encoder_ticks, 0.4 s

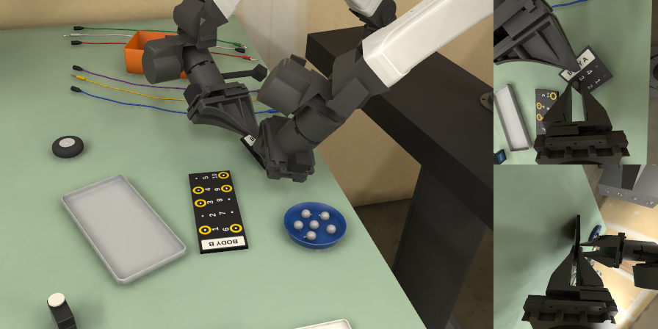R joints 12 53 73 51 32 -6, 452 -73 36, -14 84 -52, -26 48 84, 5. L joints 31 35 101 15 73 115, 457 -35 38, 26 -49 -83, -94 8 -34, 17. Camera 776 644 563, -32 -73 -60, -93 38 3
2181,2649,2878,2628,2406,1979,5,2395,2441,3196,2219,2883,3362,17

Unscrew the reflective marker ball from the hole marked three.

2181,2649,2878,2627,2406,1979,0,2390,2476,3094,2287,2883,2954,28
